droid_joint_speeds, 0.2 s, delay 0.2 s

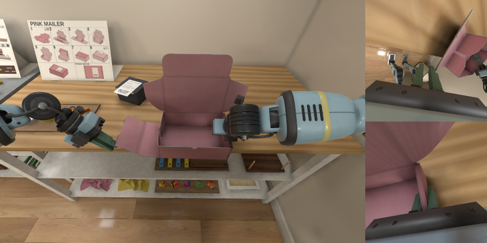R joints 121 37 -110 112 -129 68 -90, 561 -155 27, 53 -2 -85, -4 -100 0, 9. L joints 112 63 -96 105 -65 59 -139, 480 237 50, -2 -58 -81, 18 -80 57, 14. Torso joints 386. Base. Head 0 47. Camera 199 1 469, 68 0 -73, 0 -100 0

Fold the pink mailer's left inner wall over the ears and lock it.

[0.03, 0.01, 0.01, 0.02, 0.02, 0.02, 0.00, 1.00, 0.17, -0.21, -0.02, -0.12, 0.11, -0.16, -0.25, 0.76, -0.010, 0.000, 0.000, 0.00, 0.00, 0.00]
